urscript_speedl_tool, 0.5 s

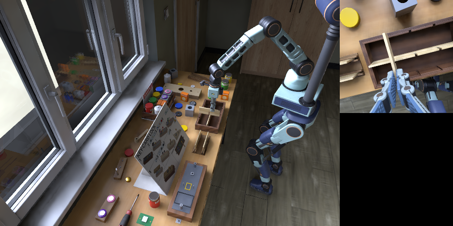R 236 1074 1256, 1 100 2, 31 -2 95, 4. Base. Camera 1214, -2 66 75, 100 3 0

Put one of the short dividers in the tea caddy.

speedl(in_tool([-0.003, -0.012, 0.017, 0.01, 0.01, 0.00]), a=5)
rq_move(255)
set_base([0.000, 0.000, 0.000])
